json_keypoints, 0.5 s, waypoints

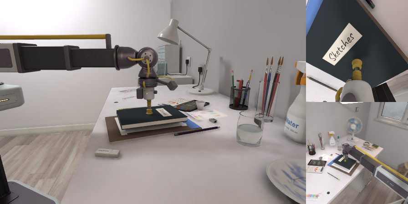R 745 280 48, 0 0 -100, 15 -99 0, 0. Camera 1026 -268 252, -42 87 -26, 90 43 -2
{"arm": {"points": [744.9, 280.9, 168.2, 743.9, 290.3, 48.1, 746.8, 270.5, 48.2]}}

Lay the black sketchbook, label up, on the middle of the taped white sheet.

{"arm": {"points": [729.3, 296.8, 162.3, 727.9, 307.4, 42.4, 731.0, 287.6, 42.3]}}
